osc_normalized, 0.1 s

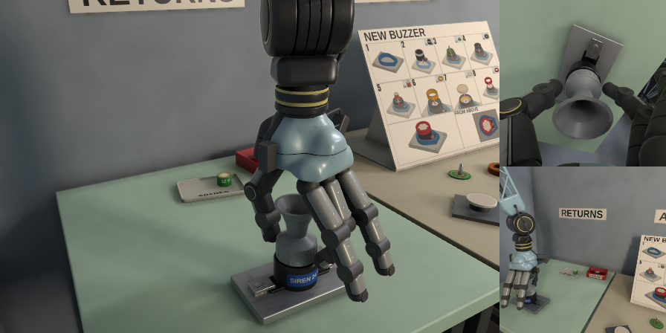R 482 -39 72, 1 0 -100, -93 -36 -1, 60, tips 0 -43 175, 30 108 169, 0 41 178, -30 108 169. Camera 90 199 374, 84 -37 -39, -41 -91 -2

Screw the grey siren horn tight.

[0.001, -0.001, -0.002, -0.001, 0.000, 0.312, 0.18, 0.000, 0.000, 0.000, 0.000, 0.024, -0.019, 0.000, 0.000, 0.000, 0.000, 0.015, -0.012]
